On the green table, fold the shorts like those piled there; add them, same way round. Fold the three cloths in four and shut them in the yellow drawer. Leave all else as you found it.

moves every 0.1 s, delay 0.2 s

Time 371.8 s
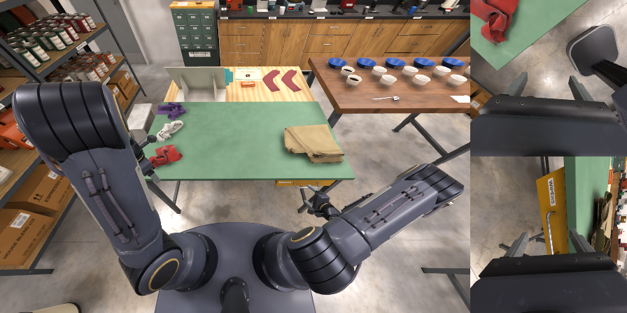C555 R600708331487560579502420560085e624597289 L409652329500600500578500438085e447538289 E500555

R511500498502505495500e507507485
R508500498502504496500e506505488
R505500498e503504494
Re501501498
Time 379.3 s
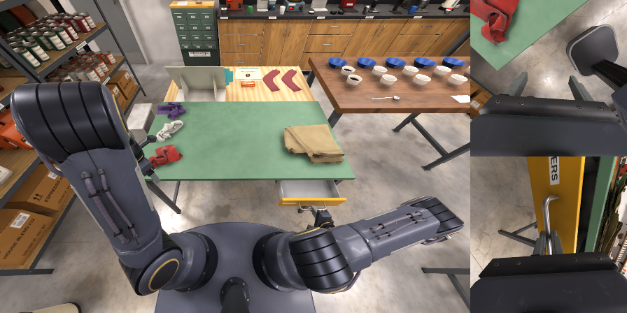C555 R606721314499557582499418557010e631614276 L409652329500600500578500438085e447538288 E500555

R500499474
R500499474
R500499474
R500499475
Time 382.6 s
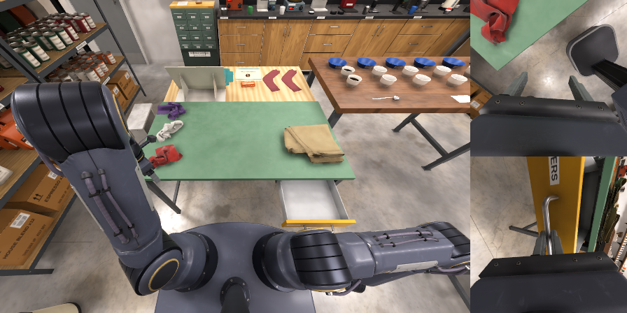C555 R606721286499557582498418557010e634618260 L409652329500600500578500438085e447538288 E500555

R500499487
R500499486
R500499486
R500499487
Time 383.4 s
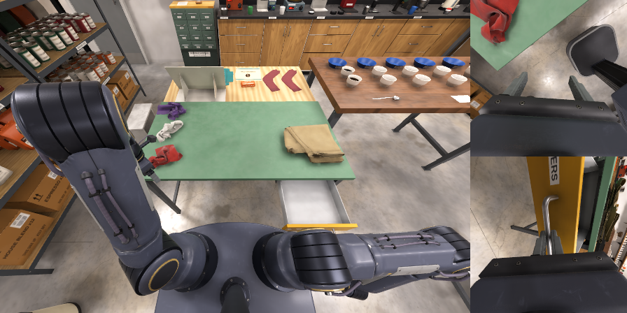C555 R606721282499557582498418557010e634618257 L409652329500600500578500438085e447538288 E500555

R500499487
R500499486
R501499486
R501499487
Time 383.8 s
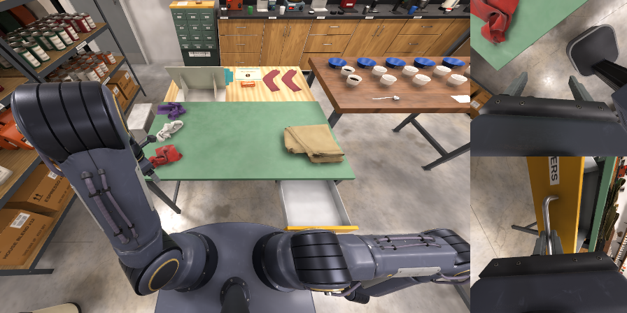C555 R606721279499557582498418557010e634619256 L409652329500600500578500438085e447538288 E500555

R501499487
R501499486
R501499486
R501499486
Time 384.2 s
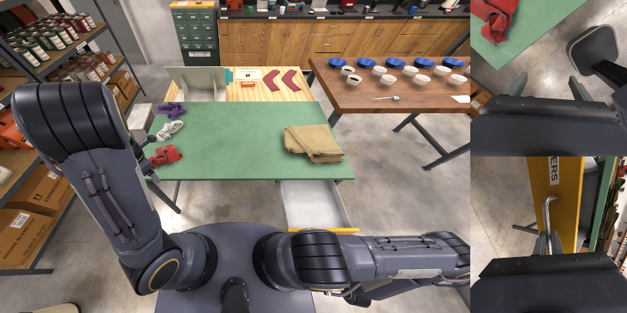C555 R607721277499557582498418557010e634619254 L409652329500600500578500438085e447538288 E500555

R501499487
R501499487
R501499487
R501499486
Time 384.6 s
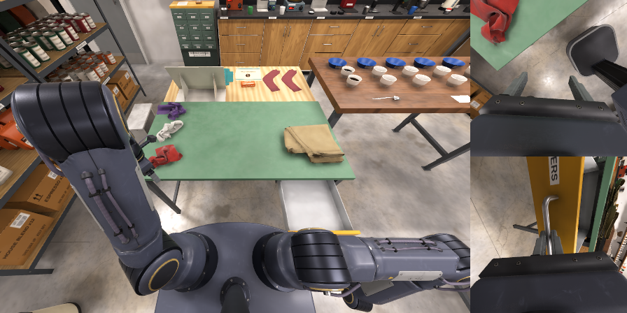C555 R607721274499557582498418557010e634620253 L409652329500600500578500438085e447538288 E500555

R501499486
R501499486
R501499486
R501499487
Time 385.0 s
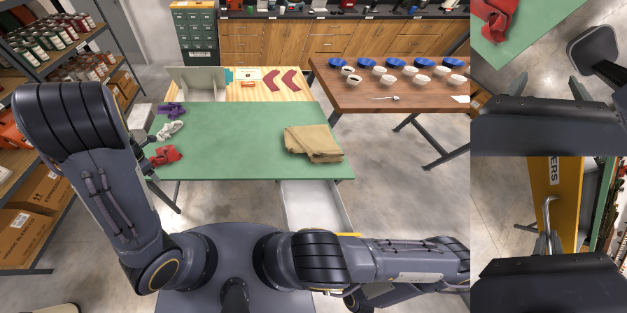C555 R607721271499557582498418557010e634620251 L409652329500600500578500438085e447538288 E500555

R500499499500500500500
R500499499499500500500
hold
hold
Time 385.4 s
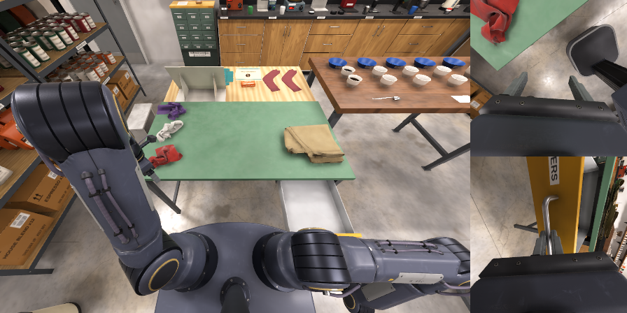C555 R607721271499556583499417556010e634620251 L409652329500600500578500438085e447538288 E500555

hold
hold
R500499498499501500521
R501499498
hold
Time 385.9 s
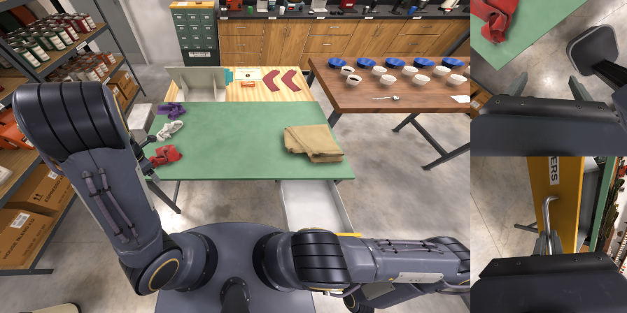C555 R607721272499557582498418557010e634620252 L409652329500600500578500438085e447539289 E500555

hold
hold
hold
R499499500500500500504
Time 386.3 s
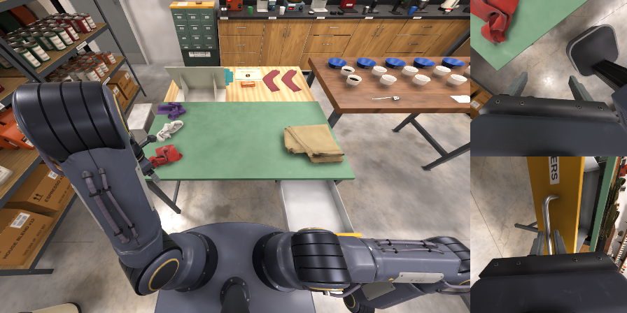C555 R607721271499557582499418557025e634619252 L409652329500600500578500438085e447539289 E500555

hold
hold
R499496494
R500490486
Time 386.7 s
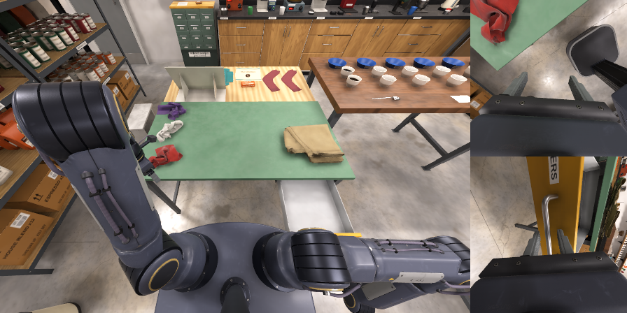C555 R607720271499557582499418557035e634619252 L409652329500600500578500438085e447538289 E500555

R500487481
R499486481500500500504
R499483487
R499478494500500500508
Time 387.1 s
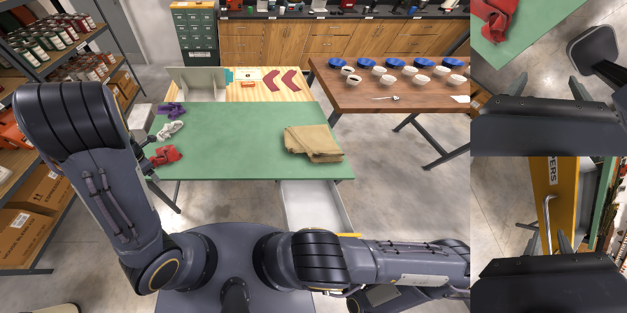C555 R607717266499558582499418558035e634617249 L409652329500600500578500438085e447538289 E500555

R500475499
R500474501500500500504
R499473500
R499474500501500500503
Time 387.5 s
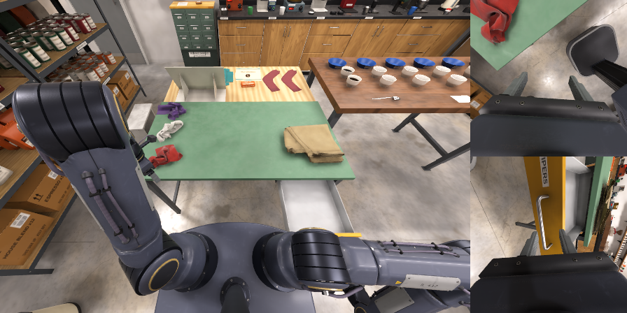C555 R607708263499558582499418558043e634609248 L409652329500600500578500438085e447538289 E500555

R500474499
R500474499
R499482500
R499492500
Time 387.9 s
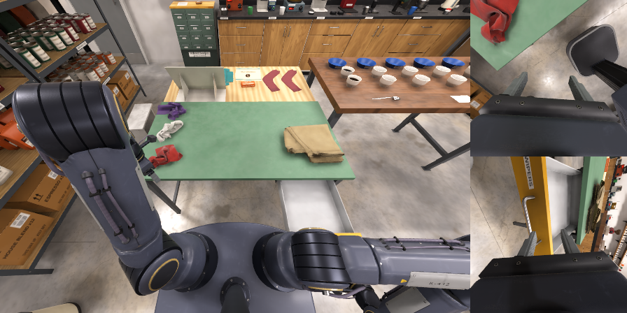C555 R607695263500558582499418558050e632595250 L409652329500600500578500438085e447538289 E500555

hold
hold
R500490509
R499480519
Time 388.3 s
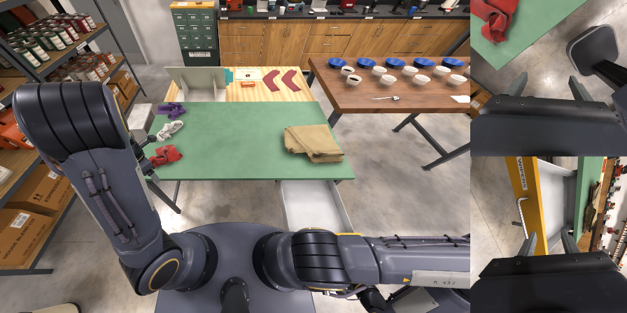C555 R607692263499557582499418557050e631594251 L409652329500600500578500438085e447539289 E500555

R498477523
R498477522
R499477521
R499478520
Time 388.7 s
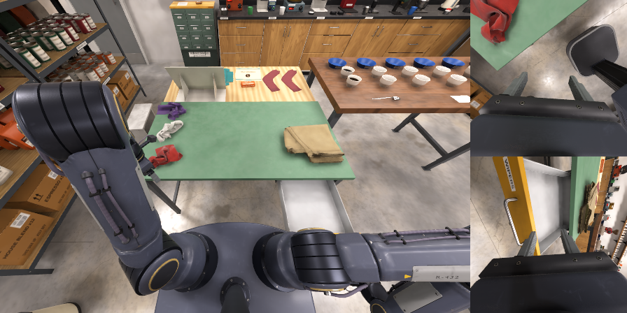C555 R607686270500557582499418557050e629585255 L409652329500600500578500438085e447538289 E500555

R499486512
hold
hold
hold
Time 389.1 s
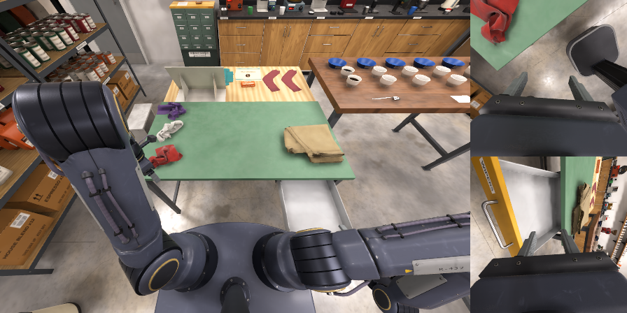C555 R607677278500557582499418557050e623574261 L409652329500600500578500438085e447539289 E500555

R500500500
R501502502499499500500
R503504505497499500500
R505507509496499500500
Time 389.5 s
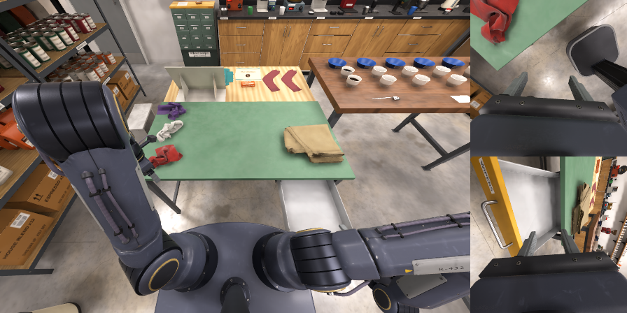C555 R607677278500557582499418557050e623574261 L409652329500600500578500438085e447538289 E500555

R507510514495500500500
R509512518493500500500e494493513
R511513522491501500500e491490513
R512513527491502500500e490489516
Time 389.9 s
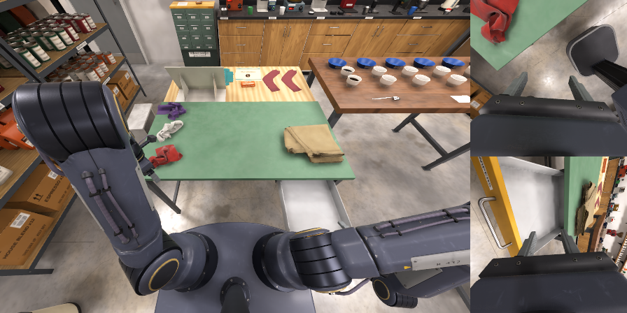C555 R609681283499562579499421562050e622573265 L409652329500600500578500438085e447538289 E500555

R512511533491503500500e488488518
R510508537490504501500e485486518
R507505542489505501500e483484518
R501502546489507502500e481484518
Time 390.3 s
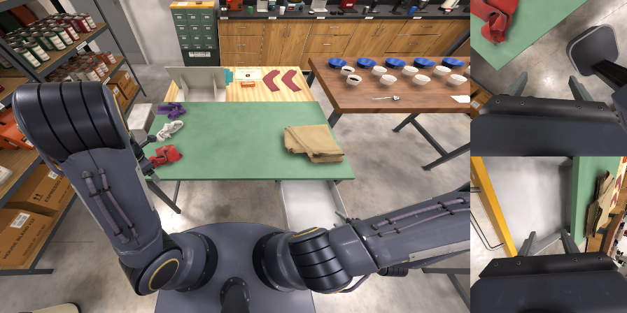C555 R614686295500572570501430572050e618568272 L409652329500600500578500438085e447538289 E500555

R494497547490508504500e479484517
R486492548490509505500e478483515
R477487546490510506500e477482512
R467483542490510507500e477483510
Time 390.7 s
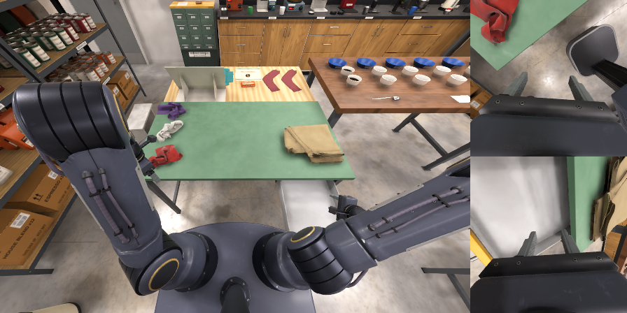C555 R615688315503582557511443581050e610562280 L409652329500600500578500438085e447538289 E500555

R467481532489509506500
R476479517487508504500
R483477507487507502500
R484476501487506501500
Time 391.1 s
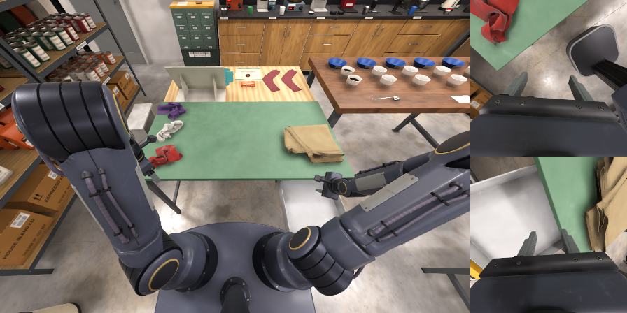C555 R603681333502590543529458586050e600554284 L409652329500600500578500438085e447538289 E500555

R482476499487506501500
R480475498488505502500
R479474495489504502500
R480474493490504501500
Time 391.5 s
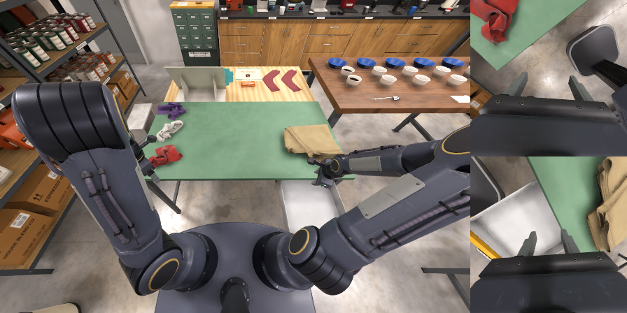C555 R595671336503597524539477589050e593547280 L409652329500600500578500438085e447538289 E500555

R481477492491504501500
R482479492492503502500
R485481493494502501500
R488485494495501501500
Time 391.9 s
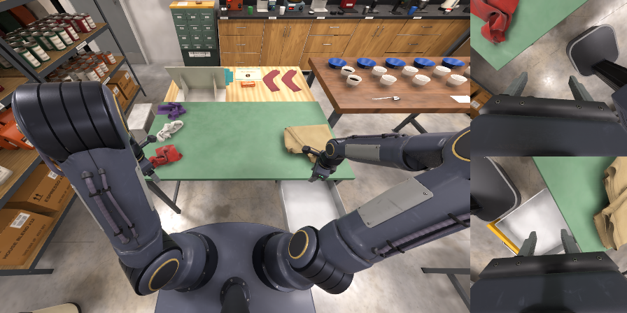C555 R586660333502600509545491589050e588543276 L409652329500600500578500438085e447538289 E500555

R491489495496501501500
R495494496
R498497498499500500500
hold
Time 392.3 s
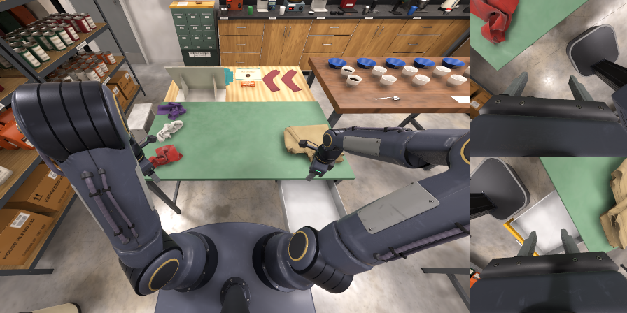C555 R580653331500600501547499588050e586541273 L409652329500600500578500438085e447538289 E500555

hold
R500500499
hold
L499501497499500499500
L498504496498500498500e489501500
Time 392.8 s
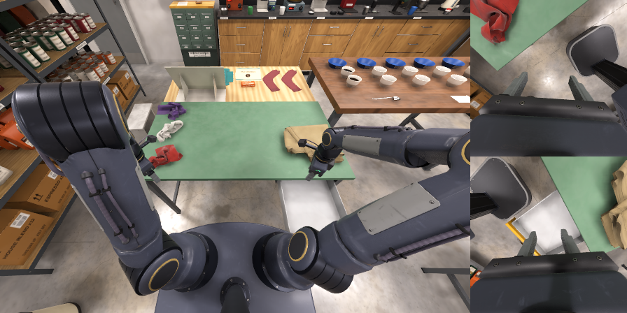C555 R580652331500600500547500588050e586541273 L409652329500600500578500438085e447538289 E500555

L497506495498500498500e482501499
L495506493498500497500e478501498
L494506492497501497500e474501496
L492505492498501497500e472502493
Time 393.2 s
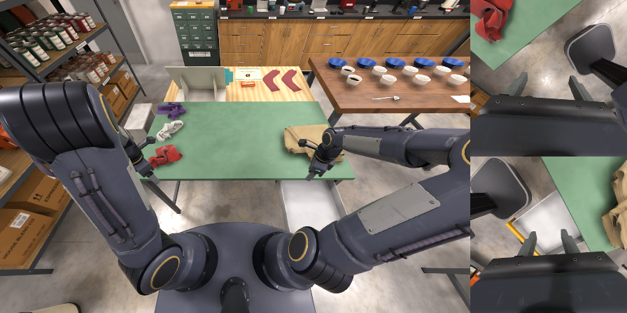C555 R580652331500600500547500588050e586541273 L408655327503600497578495438085e440539288 E500555

L490503493499500497500e471501490
L487500494e471501487
L485497495e474501485
L484494496501500501500e476501482
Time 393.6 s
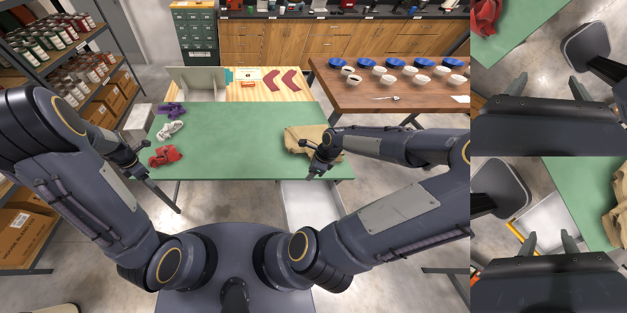C555 R580652331500600500547500588050e586541273 L403656324507600495578491438085e428539284 E500555

L482492497502500502500e480500481
L482491497503500503500e485499482
L483490498503500503500e488499483
L485490498502499503500e491499485
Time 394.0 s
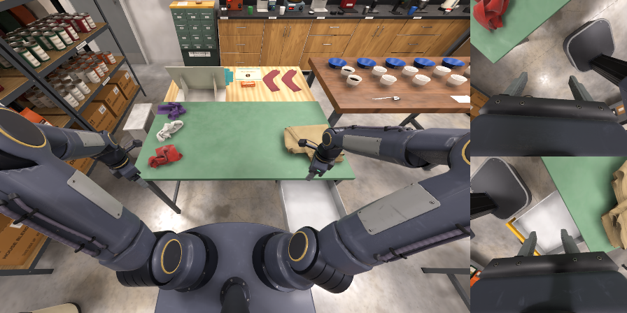C555 R580652331500600500547500588050e586541273 L397654323505600496578494438085e421540278 E500555

L488492498502499503500e495500489
L492494499e498499493
L497497499500500501500e499500497
L499499499e500500499
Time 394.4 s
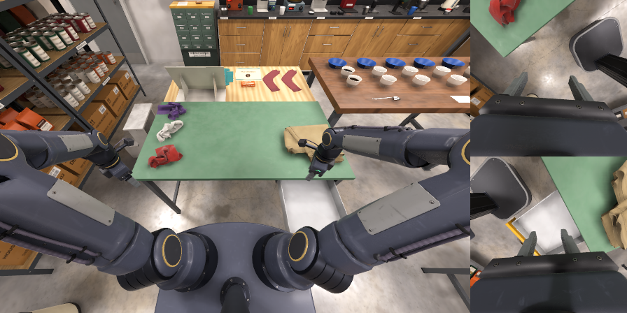C555 R580652331500600500547500588050e586541273 L390650323501600500579499438085e416539271 E500555

hold
hold
hold
B502502500
B509508500
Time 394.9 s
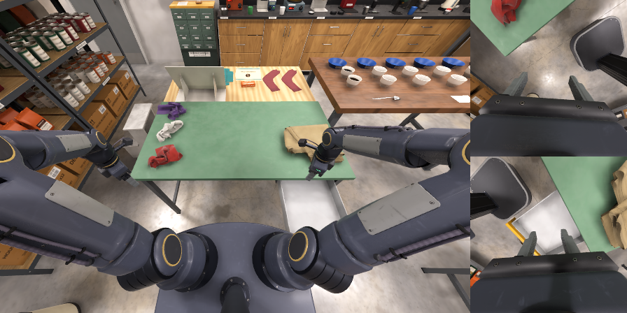C555 R580652331500600500547500588050e586541273 L390650323500600500578500438085e416539271 E500555

B518517500
B528527500
B535534499
B540538499
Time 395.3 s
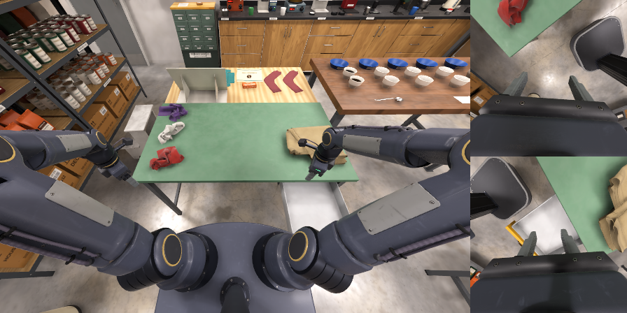C555 R579652331500600500547500588050e586541273 L389649323500600500579500438085e417539270 E500555

B543541499
B545543500
B544543500
B541539499
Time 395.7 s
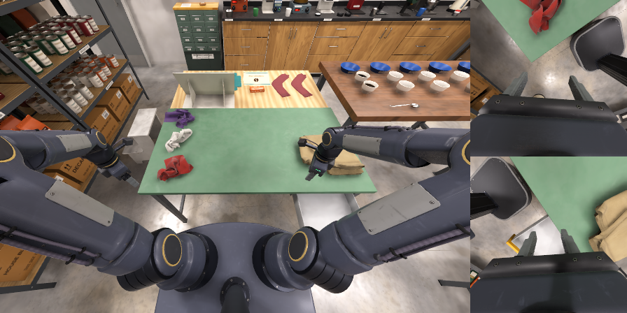C555 R579652331500600500547500588050e588541271 L390649323500600500579500438085e418539268 E500555

B535533499
B529528500
B520519500
B510510500
